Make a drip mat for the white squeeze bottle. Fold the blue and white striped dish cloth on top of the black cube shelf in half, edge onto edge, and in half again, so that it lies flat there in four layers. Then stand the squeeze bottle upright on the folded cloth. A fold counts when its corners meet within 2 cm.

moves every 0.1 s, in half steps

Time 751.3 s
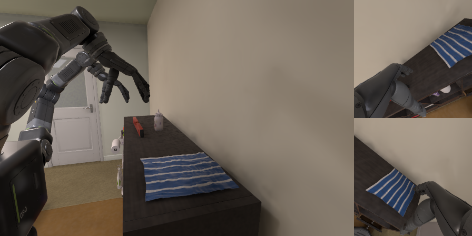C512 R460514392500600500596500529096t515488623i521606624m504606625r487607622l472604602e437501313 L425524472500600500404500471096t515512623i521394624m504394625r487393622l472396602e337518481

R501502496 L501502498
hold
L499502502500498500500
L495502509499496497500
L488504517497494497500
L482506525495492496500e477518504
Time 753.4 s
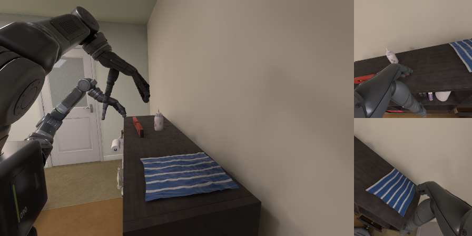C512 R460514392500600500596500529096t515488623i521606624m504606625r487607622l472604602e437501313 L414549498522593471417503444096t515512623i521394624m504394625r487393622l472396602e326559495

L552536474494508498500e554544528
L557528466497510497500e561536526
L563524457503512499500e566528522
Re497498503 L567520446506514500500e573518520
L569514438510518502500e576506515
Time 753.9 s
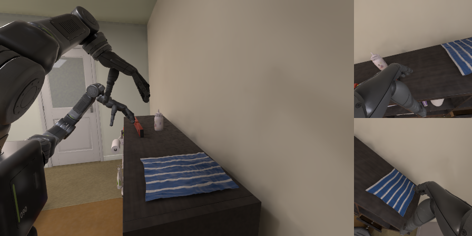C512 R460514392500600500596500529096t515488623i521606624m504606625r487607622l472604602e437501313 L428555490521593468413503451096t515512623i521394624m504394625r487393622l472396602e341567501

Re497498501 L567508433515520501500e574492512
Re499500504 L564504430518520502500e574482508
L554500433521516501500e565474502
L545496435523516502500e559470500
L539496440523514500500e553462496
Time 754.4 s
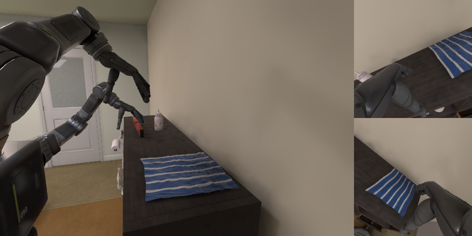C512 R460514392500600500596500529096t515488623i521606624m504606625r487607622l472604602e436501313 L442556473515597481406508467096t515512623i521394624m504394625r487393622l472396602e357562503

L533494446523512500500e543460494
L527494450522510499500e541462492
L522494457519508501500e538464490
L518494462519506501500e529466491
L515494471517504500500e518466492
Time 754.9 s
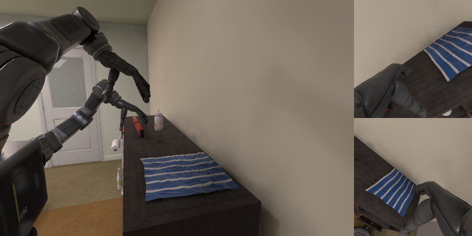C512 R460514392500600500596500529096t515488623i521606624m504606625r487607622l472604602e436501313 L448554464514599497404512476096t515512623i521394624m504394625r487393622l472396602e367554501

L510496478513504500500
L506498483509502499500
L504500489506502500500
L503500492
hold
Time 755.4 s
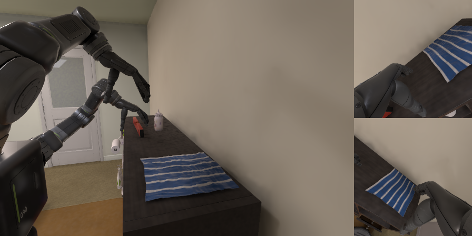C512 R460514392500600500596500529096t515488623i521606624m504606625r487607622l472604602e436501313 L449553461513599503403514478096t515512623i521394624m504394625r487393622l472396602e370550500

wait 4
L499502496
hold
hold
hold
R517514495t500504501i500497501m500496500r500496500l500497502 L519506494t500497501i500503501m500504500r500504500l500503502
R537526497t500509501i500491501m500491500r500491500l500493504 L542508490499500502500t500491501i500509501m500509500r500510500l500507504
R568546495500502500500t500511501i500489501m500488500r500488500l500491504 L576514483499500504500t500488501i500511501m500512500r500512500l500509504e555480484
R591560495t500513500i500488500m500488500r500488500l501491504 L601518479500500506500t500488500i500512500m500512500r500512500l501510504
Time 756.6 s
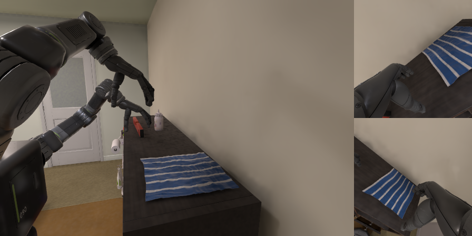C512 R466518392500600500596500529085t515497624i521596626m504597625r488597622l472597606e440503312 L456554460512599502403513478085t515503625i521404626m504403625r488403622l472403606e375549499

R604570495500504500500t500512500i500489500m500488500r500488500l501492503 L615520478500500506500t500489500i500511500m500512500r500512500l501508503
R608572497t500512500i500489500m500488500r500488500l500491502 L620522476t500488500i500511500m500512500r500512500l500509502
R606572496t500513500i500489500m500488500r500488500l500488501 L619520477499500504500t500487500i500511500m500512500r500512500l500512501
R604572495500502500500t500512500i500489500m500488500r500488500l500487500 L619520477499500504500t500489500i500511500m500512500r500512500l500513500
R604570495500504500500t500510500i500488500m500488500r500488500l500488500 L619520477498500506500t500490500i500512500m500512500r500512500l500512500e591486442
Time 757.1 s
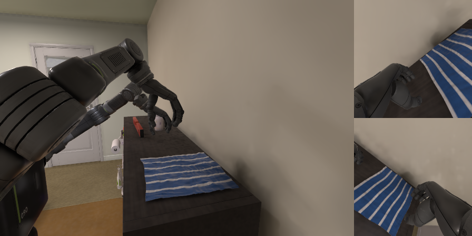C512 R491535391499600499596501527046t515516624i521578626m504578625r488578622l473580609e451513312 L484559455507600501403507478047t515484624i521422626m504422625r488422622l473421609e397546490

R604572495503504499500t500509500i500494500m500495500r500495500l500495500 L620520476499500504500t500491500i500506500m500505500r500505500l500505500
R604572495t500502500i500494500m500495500r500495500l500495500 L619520477501500504500t500497500i500506500m500505500r500505500l500505500
R604572495501504498500t500503500 L617520477501500504500t500497500
R604570495t500503499i500496499 L613518477499500504500t500497499i500503499m500502499l500502500
R601568497t501514497i500492498m500496499 L604518478499500504500t501485497i500508498m500504499
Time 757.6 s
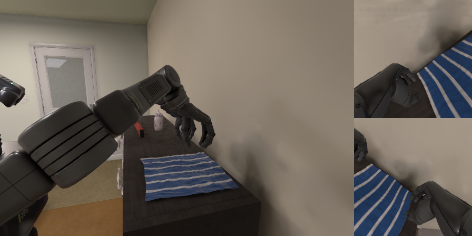C512 R517552391499600500597501524029t515524624i521568625m504569625r488569622l472571609e460524316 L512564450501600500402501478030t515476624i521432625m504431625r488431622l472429609e419544472

R599568496501502498500t500501500i500501500m500499500 L583514483t500498500i500502500m500501500
R592564498501504498500i500503501 L558510487t501492498i500504499m500503499
R573552497 L530504494501498498500t499506502i500496501m500499501
R551536500 Lt499505501
R524518498
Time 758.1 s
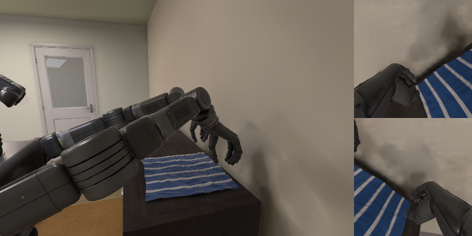C512 R537565390499600500597501522027t515526624i521569626m504568625r488569622l472571609e465535324 L526566447500600500403500478025t515472624i521433625m504432625r488431622l472429609e429545457

R506508500
Lt500501500
hold
hold
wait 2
L494500500
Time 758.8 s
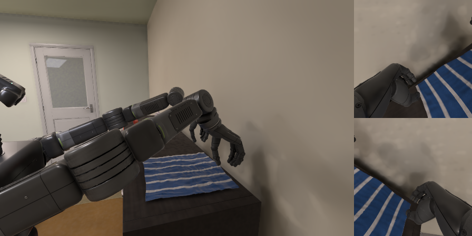C512 R539566390500600500597500522027t515526624i521569626m504568625r488569622l472571609e466536325 L526566448500600500403500478028t515475624i521432625m504432626r488431622l472429609e429545457

R494500498
hold
hold
hold
R500518500 L500518500
R504536499 L504536501
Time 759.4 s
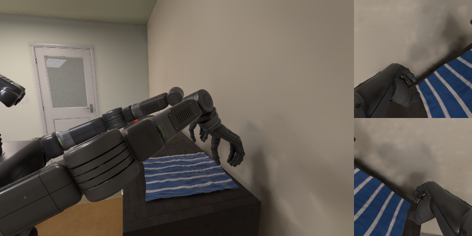C512 R538566390500600500597500522027t515526624i521569626m504568625r488569622l472571609e466536324 L525566448500600500403501478028t515475624i521432625m504432626r488431622l472429609e428545458

R509558499e508516496 L508558503
R511564500e510520497 L509564503
R506558500 L508558503
R503544499 L502544501e502518507
R499530497 L498532499e502508505
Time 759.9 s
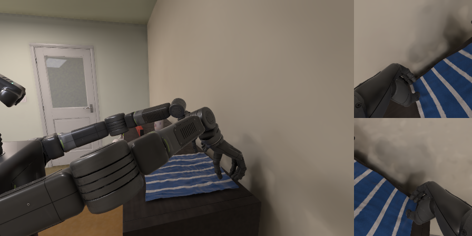C512 R541579391500600500597500522027t515526624i521569626m504568625r488569622l472571609e468540323 L528579448500600500403500478028t515475624i521432625m504432626r488431622l472429609e429551460

R496526499 L496526499
L496518499
hold
R498500499
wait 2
R498504499 L498502499
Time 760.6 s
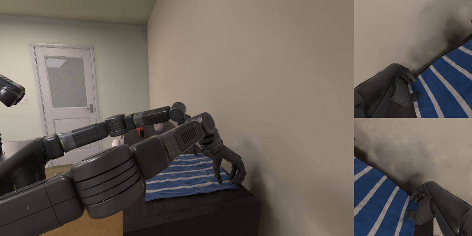C512 R541583390500600500597500522027t515526624i521569626m504568625r488569622l472571609e469541322 L527582448500600500403500478028t515475624i521432625m504432626r488431622l472429609e428553462

R498506499 L498506499
hold
R496504499
hold
hold
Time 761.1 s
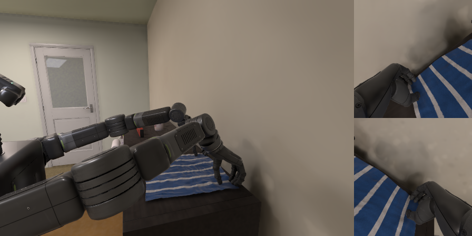C512 R541584391500600500597500522027t515526624i521569626m504568625r488569622l472571609e469542322 L528583448500600500403500478028t515475624i521432625m504432626r488431622l472429609e429553462

hold
R498502499 L498504499
R498506499 L498506499
hold
L496504499
hold
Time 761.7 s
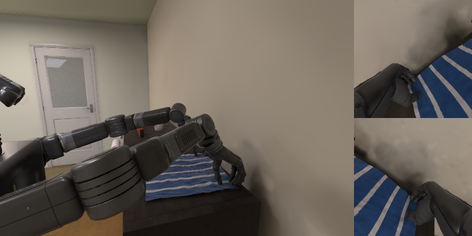C512 R541584391500600500597500522027t515526624i521568626m504568625r488569622l472571609e469542322 L528584448500600500403500478028t515475624i521432625m504432626r488431622l472429609e429553462

Rm500501500
hold
R496506499 L498504499
R496508499t500499500 L498506499m500499499
R498510499 L498508499
R498510499
Ri500499499
Lm500500501
hold
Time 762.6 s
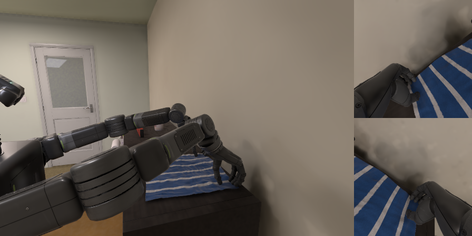C512 R541584391500600500597499522027t515526624i521568625m504568625r488569622l472571609e469542322 L528584448501600500403501478028t515475624i521432625m504431625r488431622l472429609e428553462

Rt500501500i500499500m500498500r500497500l500497500 Lt500497500i500503500m500502500r500503500l500503500
R494508498t500504500i500498500m500495500r500495500l500495500 L494506498t500495500i500505500m500505500r500505500l500505500
R492508497r500495500l500495500 L492506497i500505500r500505500l500505500
R491508497i500497500m500496500r500495500l500495500 L491506497t500495500i500505500m500505500r500505500l500505500
R491508497t500503500m500496500r500495500l500495500 L490506498t500496500i500505500m500505500r500505500l500505500
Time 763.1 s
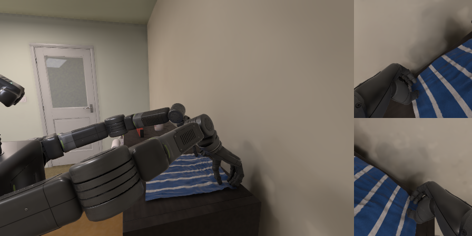C512 R540584390500600500597500522019t515530624i521565625m504563625r488562622l472564609e469542321 L527584448501600500403501478017t515469624i521437626m504437625r488438622l472436609e428553463

R491508497t500503501i500498501m500496501r500495500l500495500 L490506498t500496500i500506500m500505500r500505500l500505500
R491506497t500502501i500497501m500496501r500494500l500495500 L490506498t500496500i500506500m500505500r500505500l500505500
R491508497t500503500i500496500m500495500r500494500l500495500 L488506498t500496500i500506500m500505500r500505500l500505500
R491508497t500505500i500494500m500494500r500494500l500495500 L488506498t500495500i500506500m500505500r500505500l500505500
R491508497i500495500m500495500r500494500l500495500 L488508498t500495500i500507500m500505500r500506500l500505500
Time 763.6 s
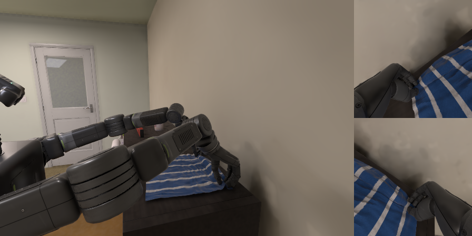C512 R538584390500600500597500522006t515536624i521559625m504555626r487553622l472556609e469541319 L525584448501600500403501478004t515464625i521445626m504444626r487446622l472444609e427553465

R491508497t500504500i500495500m500495500r500494500l501495500 L490508498t500495500i500507499m500506500r500506500l501505500
Rt500505500i500495500m500494500r500495500l501494500 Lt500493499i500507498m500506499r500506500l501506500
R494506498t500505500i500495500m500495500 L494506500i500503499m500502499
R497500497t500505500i500495500m500495500 L496498501499500502500t500491497i499505498m500502499
R495492496t500508499i500494499m500499499 L496488501t500487496i499508497m500502499
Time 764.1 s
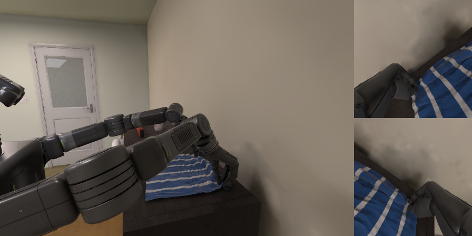C512 R537583390500600500597500522000t515538626i521553626m504550627r487547622l473549609e468541319 L524583448500600500403500478000t516461625i521449626m504449625r487453622l473451609e426553465

R494482498t500504499m500498499 L496478501t501485495i499509497m500503499
R492472497t501509497i500495498m500495498 L494470498
R494470498t501513495i499493497m500494497 L492470497
R494476498t501517494i499492497m501494497 L494476498t501486495i499510497
R496488499 L496488501
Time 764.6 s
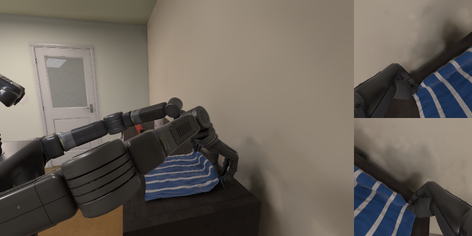C512 R536578390500600500597500522000t515539625i521553626m504550626r487547622l473549609e468538319 L523577447500600500402500478000t516460625i522449626m504450625r487453622l473451609e426551464

L497496501
hold
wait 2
R484488496 L482488496
R469474493 L467474492
R447454487 L445454488e470470530
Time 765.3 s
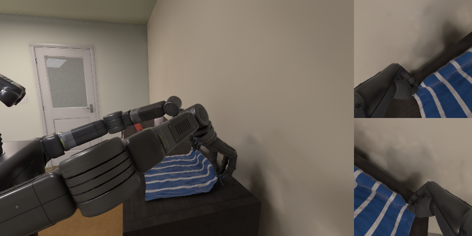C512 R534575389500600500597500522000t515539625i521553626m504550626r487547622l473549609e467536317 L521575447500600500403500478000t516460625i522448626m504450625r487453622l473451609e425549466

R430444483 L429444485
R416444480 L415446482
R408458479 L407458481
R401480479 L401480481
R399500478 L399502480e448498549
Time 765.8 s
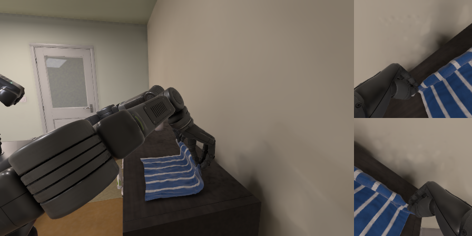C512 R515564385501600500597499522000t515539625i521553626m504550626r487547622l473549609e462528306 L502564443501600500403501478000t516460625i522448626m504450625r487453622l473451609e414544477

R400520476499498502500 L398520478e446502548
R404532478 L401532479e447506545
R416536480 L413536481499498502500
R431536484 L431536485
R449534488e492496482 L447536489
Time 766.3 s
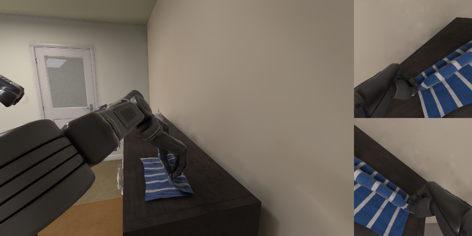C512 R495570381501600500597499523000t515539625i521553626m504550626r487547622l473549609e459526296 L482569439501600500403501477000t516460625i522448626m504450625r487453622l473451609e402546487

R459536489 L457536491
R467538492 L465538491
R471540492 L470540493
R473540492 L475540493
R479536494 L479536494
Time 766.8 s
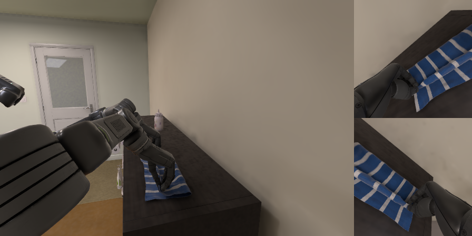C512 R486579379500600500597500523000t515539625i521553626m504550626r487547622l473549609e458527293 L472579437500600500403500477000t516460625i522448626m504450625r487453622l473451609e398550490

R485524495 L486524497
L492512499
hold
hold
hold
Rt500510497i500497499m500500499r499505501l498504501 Lt500489496i499508497m500500499r500498500l499499500
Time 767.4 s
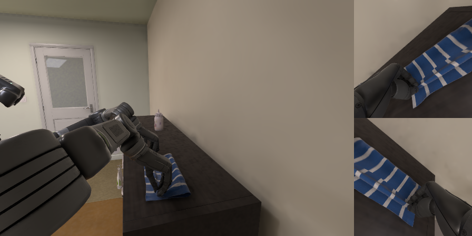C512 R485582378500600500597500523000t515539625i521553626m504550626r487547622l473549609e459528293 L471582437500600500403500477000t516460625i522448626m504450625r487453622l473451609e398551491

Rt499486502i501519503m499523504r498524505l494522503 Lt500499498i499498499m500493500r500492500l500494500
Rt499458501i500544501m499545502r497544503l497544498 Lt499511499i499487500m500486500r499482500l500486501
Rt500449498i499548498m500546499r501545499l501544493 Lt500515500i499486500m500485501r500478501l500483500
Ri499532495l505527492 Lt500514501i500486500m500489501r500487500l500489500
Rm501515496r503515497l502514493 Lt500507500i500493499m500495500l500493499
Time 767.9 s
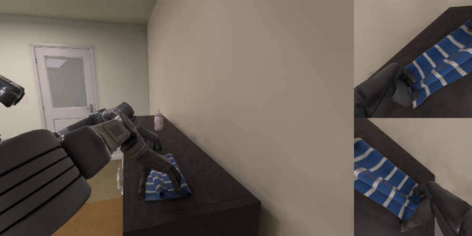C512 R485582378500600500597500523096t515491624i521603625m504601627r487599624l471600605e459528293 L471582437500600500403500477026t515474624i521433626m504433626r487431622l472433610e398551491

Rr501509497l502506496 Lt500502500l500495500
Rm500504499
hold
Rl500501500
hold
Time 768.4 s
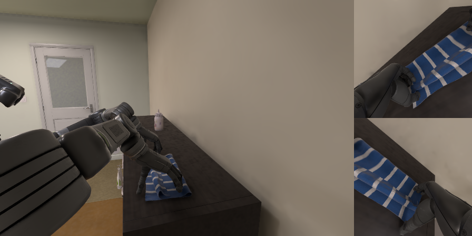C512 R485582378500600500597500523096t515488623i521606624m504606625r487607621l472605602e459528293 L471582437500600500403500477028t515475624i521431625m504432625r487431622l472429610e398551491

hold
R498490499 L499494497
R498472499 L499480497
R498448495 L502464501500504500500
R495432483 L506450502500508500500
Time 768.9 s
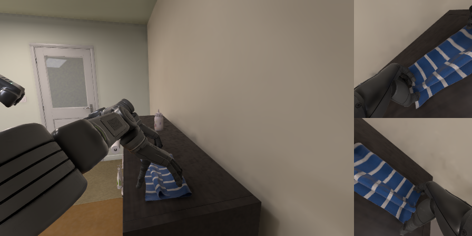C512 R485575378500600500597500523096t515488623i521606624m504606625r487607621l472605602e458526293 L471577437500600500402500478028t515475624i521431625m504432625r487431622l472429610e398550491

R495426460 L513452505500518500500e497482497
R493434427 L521464508501530498500e496490499
R491444401 L519482507501546498500
R490452388e455514403 L509494503500562500500
R489454383e451520406 L502500501500578500500
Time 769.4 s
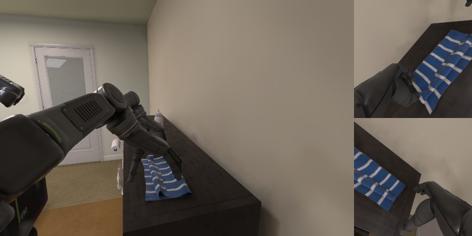C512 R483560358500600500597500523096t515488623i521606624m504606625r487607621l472605602e450526277 L475571438500600500401500513028t515475624i521431625m504432625r487431622l472429610e397550491

R489456385e451526412 L497502501500590500500
R488456387e453534419 L497502501500598500500
R490456388e453536425 L499502502500604500500
R490456388e454536434 L500502500501604498500
R490460392 L499502497501598498500
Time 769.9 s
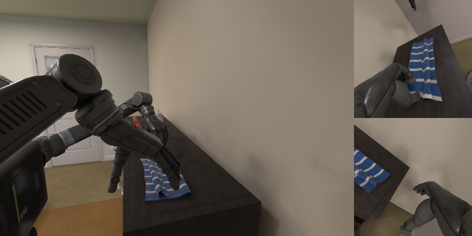C512 R481551334500600500597500523096t515488623i521606624m504606625r487607621l472605602e439534258 L475571438500600500434500575028t515475624i521431625m504432625r487431622l472429610e400557491

R492464405 L498502499501586498500
R492474429 L498502499500568500500
R495484456 L497502501500546500500
hold
hold
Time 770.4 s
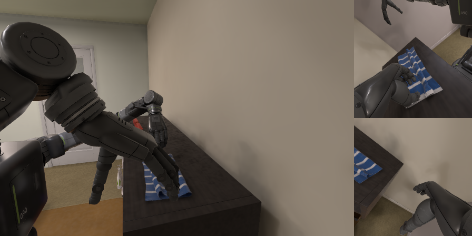C512 R480545318500600500597500523096t515488623i521606624m504606625r487607621l472605602e433540250 L475571438500600500479500598028t515475624i521431625m504432625r487431622l472429610e409559485

R497500503
hold
hold
hold
R498510518 L501502496t500506500i500494500m500494500r500494500l500494500
R498518540497500501500 L503504492501498498500t500512500i500489500m500488500r500488500l500489500
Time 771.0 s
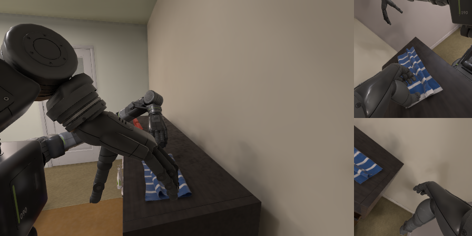C512 R480546320500600500597500523096t515488623i521606624m504606625r487607621l472605602e434539251 L475571438500600500479500598035t515478624i521428625m504428625r487428622l472425610e409559485

R498532570 L507506488500496494500t500516500i500485500m500484500r500484500l500485500
R497540590495500502500e530460545 L507506486501494492500t500517500i500484500m500483500r500484500l500485498
R496548605495498502500e536454558 L510506484501492492500t500517500i500483500m500483500r500483500l501488497
R496548609495498502500e541452568 L511506483501492492500t500512500l500492497
R497550612497498503500e546456578 L512508479501492492500l500495498
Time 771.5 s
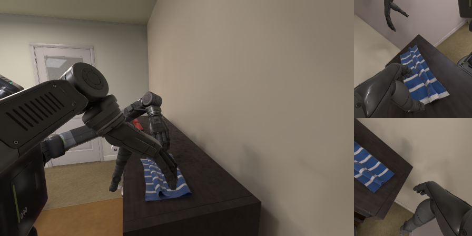C512 R480555342498600496597503524096t515488623i521606624m504606625r487607621l472605602e441531262 L478572434506600501473500596083t515502625i521404625m504404625r487403622l472405607e409559485

R497552612497500503500e547460587 L510508478501492492500l500497499
R496550609497500503500e545466593 L510508478501492492500
R494550609495500502500e543470599 L509506480501492492500
R494550609495498502500e539474604 L509508482503492492500
R496550605495498502500 L506510483503492492500
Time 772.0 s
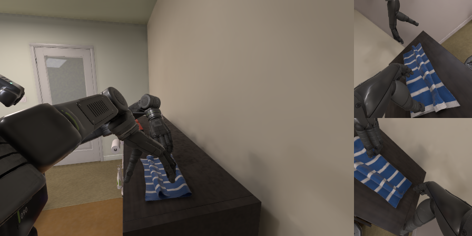C512 R479567368495599491597507524096t515488623i521606624m504606625r487607621l472605602e452523285 L481574429512599503467501594085t515503624i521403625m504403625r487403622l472403606e410559485

R497546590497500503500 L505512485501494492500
R496544569 L503514486500494494500
R496544539500500500500 L502524488
R495546519 L500536487
R494546504 L499544491
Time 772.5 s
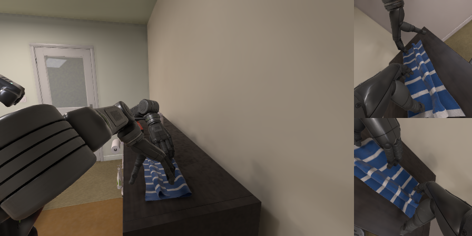C512 R479578381494599489597509524096t515488623i521606624m504606625r487607621l472605602e457523300 L482579427515599504464501593085t515503624i521403625m504403625r487403622l472403606e410562485

R494542498 L498540495
R494526498 L497526497
L496512499
R492502497 L491502497e492492505
R487502495 L486500497e492490505
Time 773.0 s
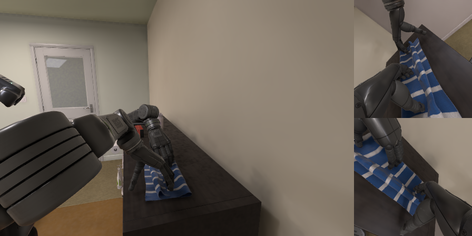C512 R478582381494599490597509524096t515488623i521606624m504606625r487607621l472605602e459525301 L482583426515599504464502593085t515503624i521403625m504403625r487403622l472403606e409564486

R477502492 L477500494
R469500491 L469502491
R465500491 L465502491
R465500491e489486496 L465502491
R471502492 L470500493
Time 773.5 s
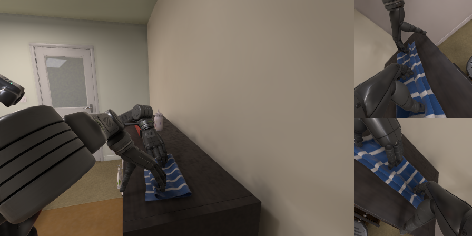C512 R472582379494599490597508524096t515488623i521606624m504606625r487607621l472605602e457523299 L476583425515599504464502593085t515503624i521403625m504403625r487403622l472403606e405564489

R476502491 L475502493
R485502495
L493502495
hold
hold
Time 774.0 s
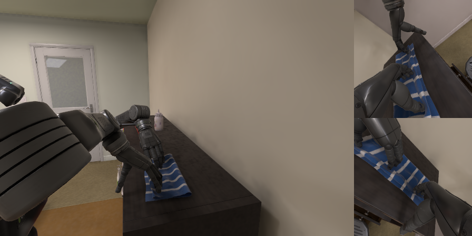C512 R469582379494599490597508524096t515488623i521606624m504606625r487607621l472605602e457522299 L473583424515599504464502593085t515503624i521403625m504403625r487403622l472403606e403564490

hold
hold
L499500497
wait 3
R489502496 L491500497
R481502495 L482500496
R469500491 L473500492
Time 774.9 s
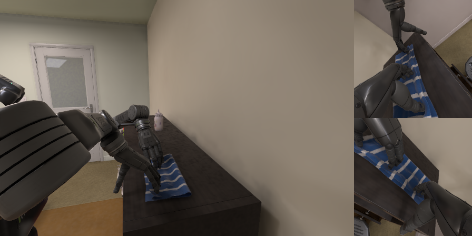C512 R467582378494599490597509524096t515488623i521606624m504606625r487607621l472605602e456522299 L471583424515599504464502593085t515503624i521403625m504403625r487403622l472403606e403564490

R465500491 L469500491
R461500490 L467502492
R463502491 L467502492
R469502491 L473502492
R477502492 L479500492
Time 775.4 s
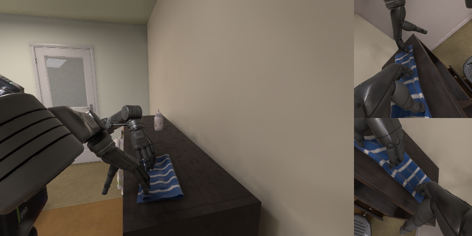C512 R459582376494599490597508524096t515488623i521606624m504606625r487607621l472605602e455520298 L464583422515599504464502593085t515503625i521403625m504403625r487403622l472403606e399564493

R487502495
hold
L498502499
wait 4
R499502497
hold
hold
L494498498494500498500
L492494499489500494500
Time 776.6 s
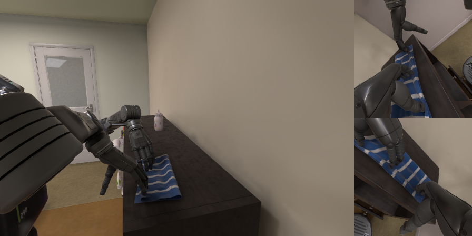C512 R458582376494599490597508524096t515488623i521606624m504606625r487607621l472605602e455519298 L463583422515599503464502593085t515503625i521403625m504403625r487403622l472403606e398564493

L485494499486500493500
L482494498487500495500
L480494497491500497500
R499498497 L483490494496500499500
R499486497 L488482493502500501500
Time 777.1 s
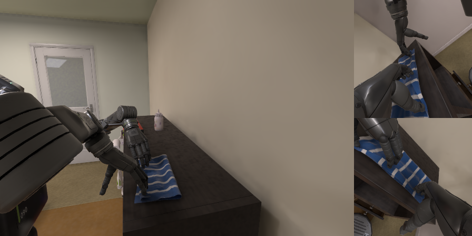C512 R458582376494599490597508524096t515488623i521606624m504606625r487607621l472605602e455519298 L460581421519598495464512593085t515503625i521403625m504403625r487403622l472403606e393567496

R501470496 L494474494
R514462492e486488486 L506466494504500501500e516472491
R528462489 L521466490504500501500
R536472490 L546478479508500503500
R536486490 L568494465511500504500
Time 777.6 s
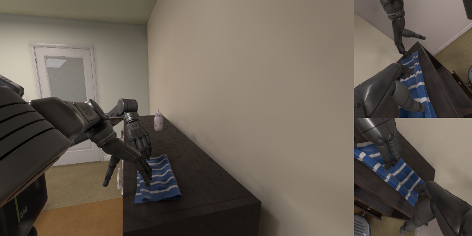C512 R462574375494599490597508524096t515488623i521606624m504606625r487607621l472605602e453518295 L463574420518598498464509593085t515503625i521403625m504403625r487403622l472403606e399561493

R524498492 L571504462513500505500
R513502494 L556504469509500503500
R501502498500500500500 L527502484
L506502494
L496500501501500498500
